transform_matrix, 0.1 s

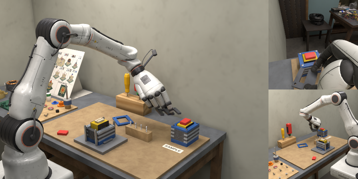R 661 -202 931, 41 -28 -87, -58 -81 -1, 22, tips 21 38 177, 21 98 178, 9 64 89, -14 61 79, -31 59 72. Base. Camera -492 -951 1496, 73 60 -33, 63 -78 -2
matrix: 0.701 -0.583 0.410 0.661 -0.511 -0.812 -0.280 -0.202 0.497 -0.013 -0.868 0.931; gripper: 0.022; thumb: 0.021 0.038 0.177; index: 0.021 0.098 0.178; middle: 0.009 0.064 0.089; ring: -0.014 0.061 0.079; little: -0.031 0.059 0.072
base: 0.000 0.000 0.000

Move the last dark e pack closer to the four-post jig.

matrix: 0.834 -0.278 0.476 0.660 -0.248 -0.960 -0.127 -0.202 0.493 -0.012 -0.870 0.934; gripper: 0.007; thumb: 0.023 0.058 0.172; index: 0.023 0.079 0.174; middle: 0.009 0.063 0.089; ring: -0.015 0.061 0.079; little: -0.030 0.059 0.073
